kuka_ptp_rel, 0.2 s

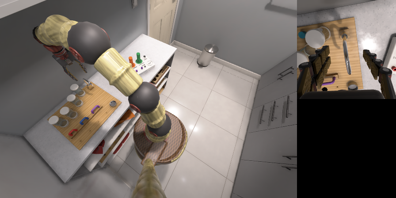R joints 0 23 19 69 0 69 8, 702 0 207, -1 -1 -100, -13 -99 1, 74. Torso joints 174. Base. Camera 14 139 795, 25 -38 -89, -83 -55 0

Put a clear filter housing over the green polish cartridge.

PTP_REL {A1 -3.72, A2 3.19, A3 -0.97, A4 -3.16, A5 -0.17, A6 0.85, A7 1.55}
